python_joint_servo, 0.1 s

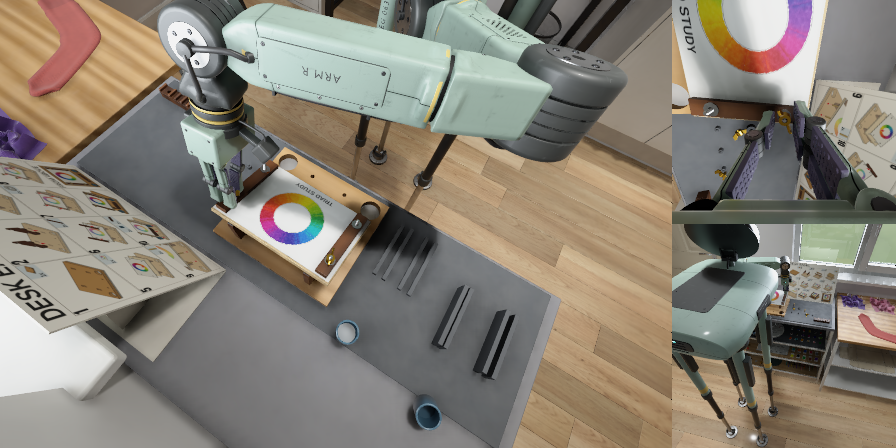R joints -47 110 80 116 82 86 -168, 692 -101 916, 26 1 -97, 96 12 26, 22. Torso joints 593. Base. Camera 807 169 1375, -34 -18 -92, -57 82 5
arm.servo_j([-0.829, 1.912, 1.388, 2.030, 1.435, 1.503, -2.932])
arm.gripper.move(0.022)
torso.move(0.593)
base.move(0.000, 0.000, 0.000)

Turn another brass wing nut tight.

arm.servo_j([-0.829, 1.912, 1.388, 2.030, 1.435, 1.503, -2.931])
arm.gripper.move(0.000)
